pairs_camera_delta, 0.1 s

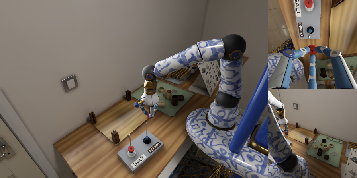R 89 134 838, 6 82 57, -16 -56 82, 19, tips 0 -17 146, 16 9 146, -15 9 146. Base. Camera 812, -6 -82 -56

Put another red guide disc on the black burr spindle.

position x=-19 y=+20 z=-21 rotation rx=-0.5 ry=-1.0 rz=-0.3 grip=-15 thumb thumb_x=+0 thumb_y=+23 thumb_z=-13 index index_x=-29 index_y=-16 index_z=-21 middle middle_x=+29 middle_y=-17 middle_z=-22 | base forward=+0 left=+0 turn_left=+0.0
